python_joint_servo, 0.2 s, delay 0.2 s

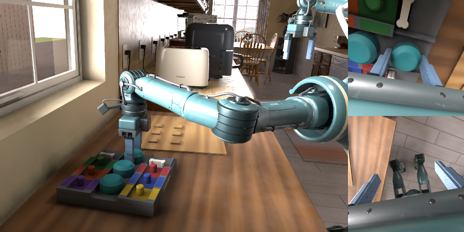R joints 146 12 -116 75 -36 98 -127, 414 -47 299, 0 0 -100, 0 -100 0, 110. L joints 78 106 -73 81 92 -96 31, 247 674 46, 0 0 -100, 82 -57 0, 54. Torso joints 245. Base. Camera -530 900 416, 87 -39 -30, -39 -92 4
right.servo_j([2.553, 0.212, -2.020, 1.303, -0.621, 1.706, -2.213])
right.gripper.move(0.110)
left.servo_j([1.368, 1.856, -1.269, 1.414, 1.614, -1.682, 0.536])
left.gripper.move(0.054)
torso.move(0.245)
base.move(0.000, 0.000, 0.000)

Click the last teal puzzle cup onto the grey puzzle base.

left.gripper.move(0.065)
